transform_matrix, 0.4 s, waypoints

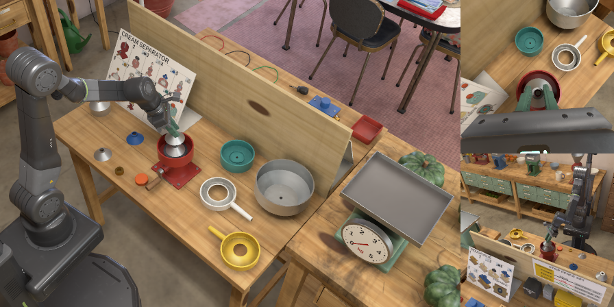R 528 -168 223, 30 -36 -88, -76 -65 0, 24. Base. Camera -333 -876 1423, 56 31 -76, 55 -84 6
matrix: 0.574 -0.761 0.302 0.528 -0.673 -0.649 -0.356 -0.168 0.467 0.002 -0.884 0.223; gripper: 0.024
base: 0.000 0.000 0.000

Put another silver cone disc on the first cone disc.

matrix: 0.574 -0.758 0.309 0.528 -0.672 -0.652 -0.351 -0.169 0.468 -0.006 -0.884 0.177; gripper: 0.013
base: 0.000 0.000 0.001
